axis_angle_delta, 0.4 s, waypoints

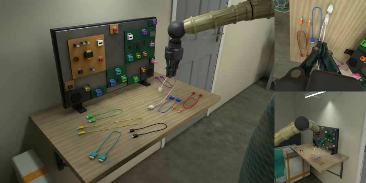R 745 -204 168, 6 -2 -100, 99 11 5, 2. Camera 14 575 589, 71 -54 -45, -60 -80 1

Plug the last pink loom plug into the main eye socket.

position: 1.5 -1.7 4.1; rotation: 0.30 0.93 -0.19 2.5; gripper: 0.0
